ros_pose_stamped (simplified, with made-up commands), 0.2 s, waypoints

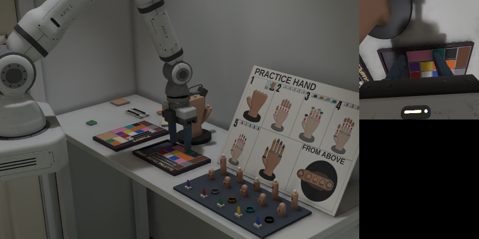R 524 29 34, 0 0 -100, 31 -95 0, 59. Base. Camera -34 -1532 737, 31 88 -35, 94 -35 -4
pose: {position: {x: 0.5238, y: 0.0292, z: 0.0337}, orientation: {x: -0.988, y: -0.155, z: -0.001, w: 0.001}}
gripper: {position: 0.0590}
base: {forward: 0.0000, left: 0.0000, turn_left: 0.000}

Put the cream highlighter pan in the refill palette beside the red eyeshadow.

pose: {position: {x: 0.5024, y: 0.0450, z: 0.0525}, orientation: {x: -0.983, y: -0.185, z: 0.000, w: 0.001}}
base: {forward: 0.0001, left: 0.0000, turn_left: 0.000}
